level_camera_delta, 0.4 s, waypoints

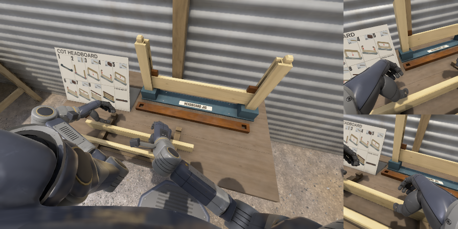R -89 571 272, -42 87 25, 24 -16 96, 40, tips 15 19 124, 21 74 125, 4 74 125, -12 75 122, -27 77 109. L -297 558 360, 50 86 2, -24 16 -96, 40, tips 15 -19 124, 21 -74 125, 4 -74 125, -13 -75 122, -27 -77 109. Base. Camera 1380, 0 83 55, 100 0 0

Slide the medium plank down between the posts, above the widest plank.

R501500501500500500499t500500500l500500500 L474514476500500502501t500500500i500500500m500500500r500500500l500500500 B500500500
